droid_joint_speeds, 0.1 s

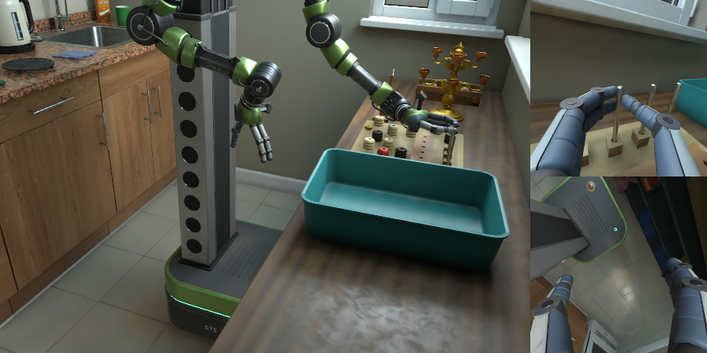R joints -5 -44 120 20 -108 31, 118 -183 803, 5 -1 -100, 90 -44 4, 126, tips 0 -75 146, 12 74 147, -12 74 147. L joints -1 15 42 108 -63 -37, 668 71 873, 94 -33 -1, -33 -94 0, 3, tips 0 11 144, 12 -9 146, -12 -9 146. Torso joints 703. Base. Camera 599 -1356 1376, -30 83 -46, 93 36 3

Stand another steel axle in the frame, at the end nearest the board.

[0.00, 0.00, 0.00, 0.00, 0.00, 0.00, 0.00, 0.000, 0.000, 0.000, 0.000, 0.000, 0.000, 0.000, 0.000, 0.000, 0.00, 0.00, 0.00, 0.00, 0.00, 0.00, 1.00, 0.000, 0.000, 0.000, 0.000, 0.000, 0.000, 0.000, 0.000, 0.000, 0.000, 0.000, 0.000, 0.00]
